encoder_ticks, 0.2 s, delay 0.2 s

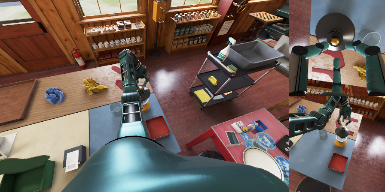R joints 9 54 60 -43 -112 -102, 605 -152 1131, 0 0 -100, 24 97 0, 44, tips 0 -30 152, 26 15 152, -26 15 152. Torso joints 825. Camera 97 -22 1710, 55 -18 -81, -31 -95 0
2147,2660,2736,1554,779,882,44,0,-30,152,26,15,152,-26,15,152,825

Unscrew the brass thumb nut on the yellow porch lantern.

2147,2656,2747,1553,775,877,44,0,-30,152,27,16,152,-27,16,152,825
